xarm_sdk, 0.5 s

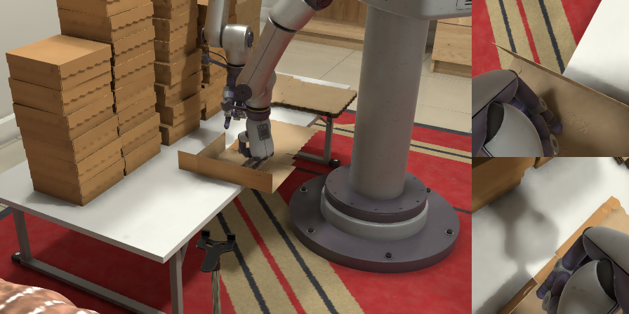R 462 -86 84, 34 49 -81, -46 -66 -59, 0, tips 23 48 88, 22 51 137, 6 36 99, -11 31 89. L 466 49 31, 17 -58 -80, 20 -77 60, 0, tips 23 -48 88, 24 -65 141, 5 -36 99, -11 -31 88. Camera 975 1429 822, -29 -83 -47, -94 33 1
right.set_servo_cartesian([462.0, -85.7, 83.9, -143.8, 0.3, -35.0])
right.set_gripper_position(0)
right.move_thumb(23.4, 48.5, 88.2)
right.move_index(22.4, 51.1, 136.8)
right.move_middle(5.5, 36.3, 98.9)
right.move_ring(-10.9, 31.0, 88.9)
left.set_servo_cartesian([466.1, 48.8, 31.1, 143.2, -0.7, 15.2])
left.set_gripper_position(0)
left.move_thumb(23.4, -48.2, 88.4)
left.move_index(23.6, -65.2, 140.7)
left.move_middle(5.5, -36.5, 98.6)
left.move_ring(-10.9, -30.6, 88.5)

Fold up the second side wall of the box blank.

right.set_servo_cartesian([448.2, -24.7, 21.4, -146.1, -0.1, -48.0])
right.move_thumb(22.8, 49.0, 88.6)
right.move_index(22.3, 51.3, 136.4)
right.move_middle(5.5, 36.5, 99.1)
right.move_ring(-11.0, 30.9, 89.0)
left.set_servo_cartesian([399.0, 118.2, 35.4, 141.5, 0.0, 11.0])
left.move_thumb(23.3, -48.6, 88.7)
left.move_index(22.5, -52.9, 137.5)
left.move_middle(5.5, -36.2, 99.1)
left.move_ring(-11.0, -30.5, 88.4)
